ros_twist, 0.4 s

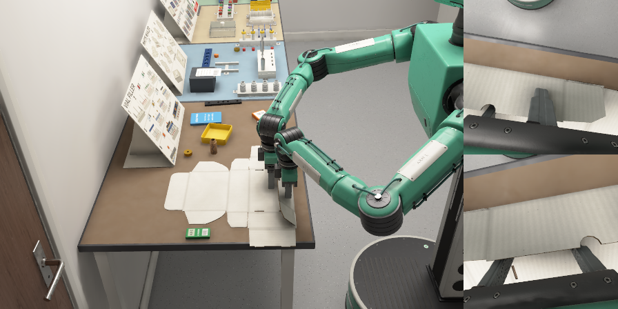R 625 54 15, 2 0 -100, 0 100 0, 90. L 572 183 44, 0 0 -100, 1 100 0, 0. Base. Camera 657 1409 1075, 6 -81 -58, -100 -4 -5

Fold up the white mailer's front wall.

right_twist: {linear: {x: 0.000, y: 0.000, z: 0.000}, angular: {x: 0.01, y: 0.00, z: 0.00}}
right_gripper: {position: 0.090}
left_twist: {linear: {x: -0.108, y: 0.033, z: 0.015}, angular: {x: -0.11, y: -0.47, z: 0.02}}
left_gripper: {position: 0.001}
cmd_vel: {linear: {x: 0.000, y: 0.000}, angular: {z: 0.000}}
